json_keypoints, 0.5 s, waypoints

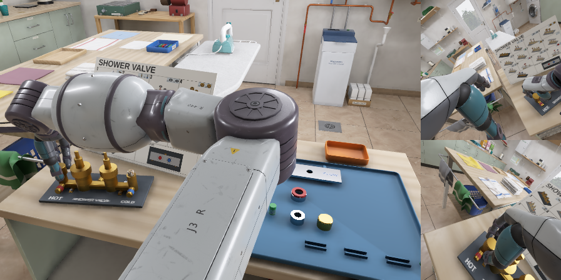R 727 190 69, -1 0 -100, 89 46 0, 30, tips 22 31 153, 34 82 155, 9 80 154. L 674 348 315, 0 0 -100, -100 0 0, 119, tips 21 14 152, 30 -130 154, 6 -130 154. Camera 165 -341 547, 84 19 -51, 22 -98 -1
{"right": {"points": [728.3, 189.3, 188.7, 705.2, 178.4, 68.8, 749.7, 201.2, 68.6], "thumb": [21.8, 30.5, 152.7], "index": [33.9, 81.8, 154.9], "middle": [8.7, 80.0, 153.9]}, "left": {"points": [673.7, 348.0, 434.6, 604.2, 348.0, 314.6, 743.2, 348.0, 314.6], "thumb": [21.5, 13.7, 151.9], "index": [29.9, -129.6, 153.6], "middle": [5.8, -130.1, 154.5]}}

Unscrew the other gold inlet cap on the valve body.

{"right": {"points": [726.0, 190.4, 190.1, 702.6, 197.3, 69.9, 750.5, 181.3, 70.3], "thumb": [21.7, 31.5, 152.7], "index": [33.9, 83.8, 154.9], "middle": [8.7, 83.0, 153.9]}, "left": {"points": [673.3, 348.8, 434.5, 603.9, 348.7, 314.5, 742.9, 348.7, 314.5]}}
